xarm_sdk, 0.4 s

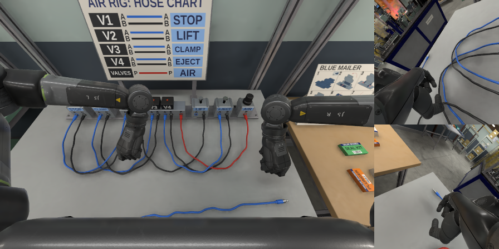R 248 -285 929, 7 3 -100, -95 -30 -8, 9, tips 17 30 106, 17 65 108, 7 43 74, -10 40 66, -22 39 59. L 295 194 932, 4 -4 -100, 86 -50 6, 9, tips 18 -29 106, 18 -64 108, 6 -43 74, -10 -40 66, -22 -39 59. Base. Head 0 54. Camera 70 -1 1425, 58 0 -82, 0 -100 0
right.set_servo_cartesian([248.4, -285.0, 929.5, -175.6, 0.2, -72.5])
right.set_gripper_position(83)
right.move_thumb(17.5, 29.7, 106.3)
right.move_index(17.4, 64.7, 108.1)
right.move_middle(6.6, 43.3, 73.9)
right.move_ring(-10.2, 40.4, 66.1)
right.move_little(-21.6, 39.4, 59.2)
left.set_servo_cartesian([295.1, 193.6, 931.9, 176.7, 0.8, 59.6])
left.set_gripper_position(84)
left.move_thumb(17.6, -29.3, 106.1)
left.move_index(17.5, -64.5, 107.9)
left.move_middle(6.4, -43.2, 74.1)
left.move_ring(-9.7, -40.1, 66.2)
left.move_little(-21.7, -39.3, 59.1)
base.move(0.0, 0.0, 0.0)
head.move(-0.1, 54.1)

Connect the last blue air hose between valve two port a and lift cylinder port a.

right.set_servo_cartesian([214.7, -308.2, 923.6, -177.8, -0.1, -81.7])
right.set_gripper_position(87)
right.move_thumb(17.0, 29.6, 106.0)
right.move_index(17.2, 64.4, 108.1)
right.move_middle(6.6, 43.4, 74.0)
right.move_ring(-10.2, 40.6, 65.4)
right.move_little(-21.4, 39.4, 59.2)
left.set_servo_cartesian([246.6, 226.1, 925.3, 178.5, 0.5, 77.9])
left.set_gripper_position(87)
left.move_thumb(17.5, -28.7, 106.9)
left.move_index(17.3, -64.1, 107.9)
left.move_middle(6.3, -43.2, 74.3)
left.move_ring(-9.8, -40.0, 65.7)
left.move_little(-21.4, -39.3, 58.6)
head.move(-0.2, 54.0)
